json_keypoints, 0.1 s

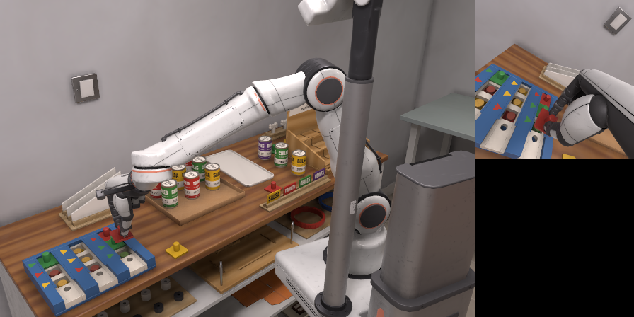R 325 573 137, 11 8 -99, 98 16 12, 3, tips 22 48 176, 23 82 178, 9 63 89, -14 60 80, -31 59 73. Base. Camera -713 709 820, 82 -38 -44, -42 -91 0
{"arm": {"points": [312.0, 564.0, 255.7, 314.1, 571.3, 135.4, 336.8, 575.0, 138.2], "thumb": [21.8, 48.4, 176.3], "index": [22.6, 82.5, 178.0], "middle": [9.4, 63.4, 89.5], "ring": [-14.5, 59.9, 79.9], "little": [-30.9, 59.1, 72.7]}, "base": [0.0, 0.0, 0.000]}

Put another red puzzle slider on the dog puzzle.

{"arm": {"points": [271.2, 607.6, 241.0, 272.4, 613.8, 120.8, 291.7, 618.6, 122.9], "thumb": [22.6, 58.3, 173.7], "index": [24.5, 73.1, 175.2], "middle": [9.3, 63.3, 89.3], "ring": [-14.8, 60.4, 79.6], "little": [-30.3, 59.0, 72.6]}, "base": [0.0, -0.1, 0.000]}
